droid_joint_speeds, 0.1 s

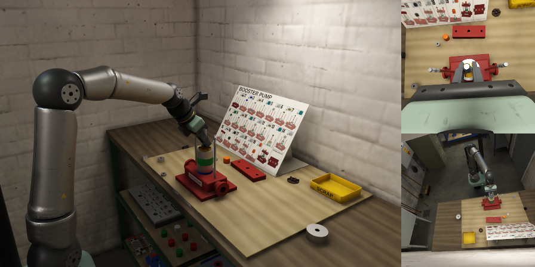R joints -39 7 -17 102 -17 39 32, 569 177 181, 58 1 -82, 1 -100 0, 18. Torso joints 321. Base. Camera 27 -688 597, 48 80 -35, 85 -52 -1

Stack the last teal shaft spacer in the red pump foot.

[0.00, 0.00, 0.00, 0.00, 0.00, 0.00, 0.00, 0.72, 0.000, 0.000, 0.000, 0.00]
